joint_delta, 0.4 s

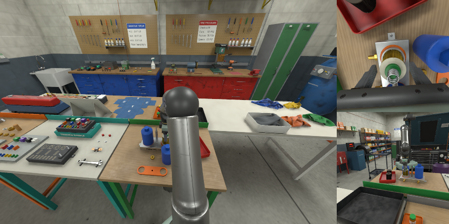R joints 24 26 0 103 0 51 -76, 502 -202 116, 0 0 -100, -79 61 0, 74. Torso joints 513. Base. Camera 7 101 695, 70 -46 -55, -54 -84 0

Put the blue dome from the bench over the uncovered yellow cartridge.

R517434522485492582408476 B500500500
